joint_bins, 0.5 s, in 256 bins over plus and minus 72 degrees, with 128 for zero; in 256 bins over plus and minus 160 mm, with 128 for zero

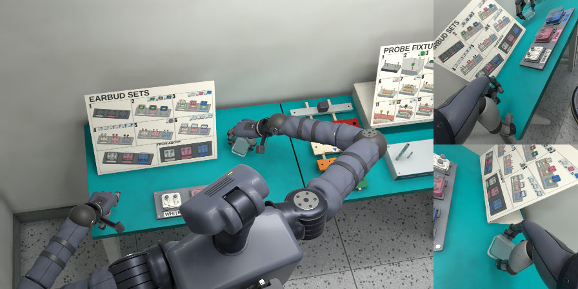R joints 71 68 -101 101 81 -27 -8, 503 -291 46, 0 -1 -100, 75 67 -1, 46, tips 15 15 124, 24 76 125, 6 76 125, -10 43 56, -22 42 51. L joints 12 65 -36 128 52 -52 8, 400 215 77, 0 0 -100, -74 67 0, 32, tips 16 -14 108, 16 -79 109, 6 -43 74, -10 -40 66, -21 -39 60. Torso joints 733. Base. Camera -299 273 1659, 44 -26 -86, -39 -92 7

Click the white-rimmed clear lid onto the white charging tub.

113 124 143 168 50 90 230 84 128 127 128 128 129 128 128 128 128 128 128 128 128 128 128 128 128 128 128 128 128 128 84 128 128 128 128 128 128 128 128 128 128 128 128 128 128 128 128 128 128 128
